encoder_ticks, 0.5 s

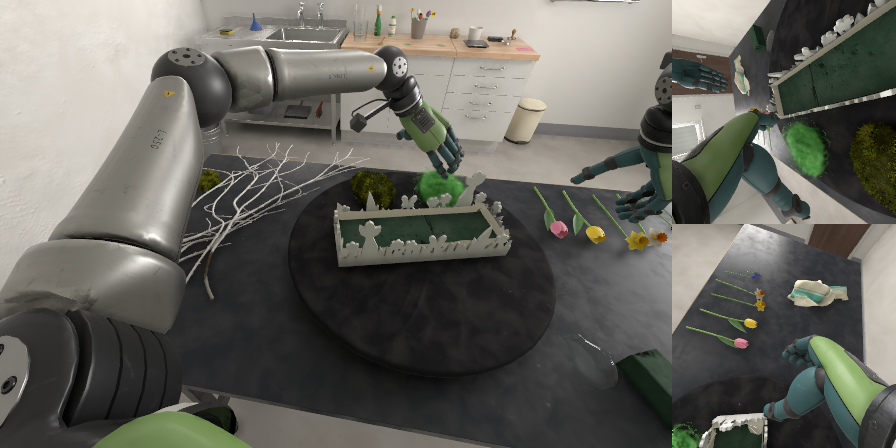R joints 100 6 -91 44 76 -89 116, 745 -58 235, 17 43 -89, 32 -88 -36, 78, tips 15 0 125, 21 93 126, 4 93 125, -13 94 122, -27 95 107. L joints 109 43 -114 69 -53 52 82, 709 272 203, 59 15 -79, 13 95 27, 96, tips 15 24 116, 21 -117 119, 4 -118 118, -13 -119 115, -28 -115 95. Camera 114 52 556, 56 45 -69, 63 -78 0
3181,2114,1018,2545,2910,1041,3367,78,15,0,125,21,93,126,4,93,125,-13,94,122,-27,95,107,3283,2534,754,2834,1440,2645,2977,96,15,24,116,21,-117,119,4,-118,118,-13,-119,115,-28,-115,95

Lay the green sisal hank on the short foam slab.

3181,2114,1018,2545,2911,1041,3367,78,15,0,124,21,93,126,4,92,125,-13,94,122,-28,95,107,3287,2457,695,2787,1404,2515,3254,96,15,25,116,21,-121,116,4,-118,118,-13,-119,115,-28,-115,94
